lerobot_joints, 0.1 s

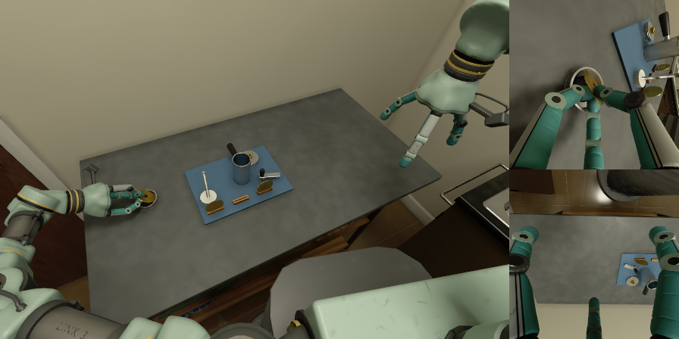R joints 116 43 -78 112 -113 139 126, 384 -198 333, -1 0 -100, 22 98 0, 142, tips 0 -82 147, 71 41 147, -71 41 147. L joints 67 70 -87 57 -51 80 -122, 518 470 39, 36 -72 -60, 27 -53 80, 0, tips 0 8 146, 5 -4 146, -5 -4 146. Torso joints 392. Base. Camera 63 215 697, 61 -13 -78, -17 -99 4
{"right_j1.pos": 116.2, "right_j2.pos": 43.3, "right_j3.pos": -78.2, "right_j4.pos": 112.5, "right_j5.pos": -112.6, "right_j6.pos": 139.1, "right_j7.pos": 125.8, "right_grip.pos": 100, "right_thumb_x.pos": 0.0, "right_thumb_y.pos": -81.9, "right_thumb_z.pos": 146.7, "right_index_x.pos": 70.7, "right_index_y.pos": 40.8, "right_index_z.pos": 146.7, "right_middle_x.pos": -70.7, "right_middle_y.pos": 40.8, "right_middle_z.pos": 146.7, "left_j1.pos": 67.1, "left_j2.pos": 69.8, "left_j3.pos": -87.5, "left_j4.pos": 57.3, "left_j5.pos": -51.5, "left_j6.pos": 80.3, "left_j7.pos": -122.4, "left_grip.pos": 0, "left_thumb_x.pos": 0.0, "left_thumb_y.pos": 8.2, "left_thumb_z.pos": 146.5, "left_index_x.pos": 5.4, "left_index_y.pos": -4.3, "left_index_z.pos": 145.7, "left_middle_x.pos": -5.4, "left_middle_y.pos": -4.3, "left_middle_z.pos": 146.0, "t1.pos": 392.0, "forward.pos": 0.0, "left.pos": 0.0, "turn_left.pos": 0.0}

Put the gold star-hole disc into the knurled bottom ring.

{"right_j1.pos": 116.2, "right_j2.pos": 43.3, "right_j3.pos": -78.2, "right_j4.pos": 112.5, "right_j5.pos": -112.6, "right_j6.pos": 139.1, "right_j7.pos": 125.8, "right_grip.pos": 100, "right_thumb_x.pos": 0.0, "right_thumb_y.pos": -81.8, "right_thumb_z.pos": 146.7, "right_index_x.pos": 70.7, "right_index_y.pos": 40.8, "right_index_z.pos": 146.8, "right_middle_x.pos": -70.7, "right_middle_y.pos": 40.8, "right_middle_z.pos": 146.8, "left_j1.pos": 66.6, "left_j2.pos": 69.5, "left_j3.pos": -87.4, "left_j4.pos": 57.2, "left_j5.pos": -51.1, "left_j6.pos": 79.7, "left_j7.pos": -122.5, "left_grip.pos": 6, "left_thumb_x.pos": 0.0, "left_thumb_y.pos": -8.5, "left_thumb_z.pos": 136.9, "left_index_x.pos": -12.1, "left_index_y.pos": 7.1, "left_index_z.pos": 132.1, "left_middle_x.pos": 13.1, "left_middle_y.pos": 7.7, "left_middle_z.pos": 132.2, "t1.pos": 392.0, "forward.pos": 0.0, "left.pos": 0.1, "turn_left.pos": 0.0}
